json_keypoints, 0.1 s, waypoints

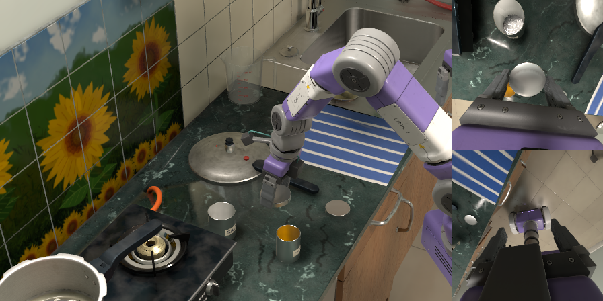R 421 -36 259, 0 0 -100, 0 -100 0, 94. L 346 460 135, 12 12 -99, 70 -72 0, 72. Camera -942 882 1264, 78 -19 -60, -26 -97 -4
{"right": {"points": [420.7, -35.9, 378.7, 420.8, 21.2, 258.8, 420.9, -92.8, 258.7]}, "left": {"points": [331.2, 445.3, 253.3, 378.0, 426.4, 135.0, 313.5, 492.7, 135.1]}}

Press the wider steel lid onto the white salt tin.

{"right": {"points": [421.5, -36.5, 378.4, 421.5, 20.6, 258.4, 421.6, -93.4, 258.4]}, "left": {"points": [367.0, 539.0, 253.3, 412.3, 523.8, 135.0, 349.7, 583.6, 135.1]}}
